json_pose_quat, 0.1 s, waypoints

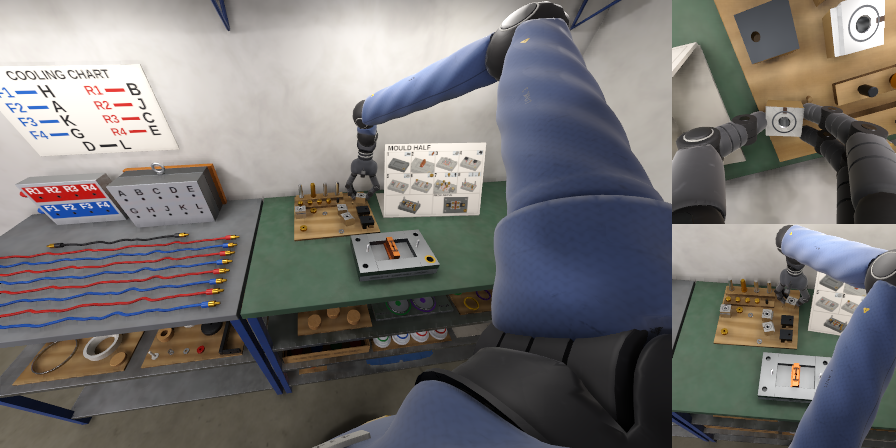R 851 -537 51, 1 2 -100, 64 77 2, 37, tips 0 -30 176, 15 29 178, -15 30 178. Base. Head -27 40. Camera 134 -47 609, 68 -34 -65, -45 -89 0
{"arm": {"position": [0.851, -0.537, 0.051], "rotation": [0.002, 0.340, 0.940, 0.009], "gripper": 0.037, "thumb": [0.000, -0.030, 0.176], "index": [0.015, 0.029, 0.178], "middle": [-0.015, 0.030, 0.178]}, "base": [0.000, 0.000, 0.000], "head": [-0.469, 0.698]}

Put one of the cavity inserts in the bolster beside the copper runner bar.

{"arm": {"position": [0.851, -0.537, 0.073], "rotation": [0.000, 0.335, 0.942, 0.009], "gripper": 0.023, "thumb": [0.000, -0.004, 0.166], "index": [0.015, 0.007, 0.170], "middle": [-0.015, 0.007, 0.170]}, "base": [0.001, -0.001, 0.000]}
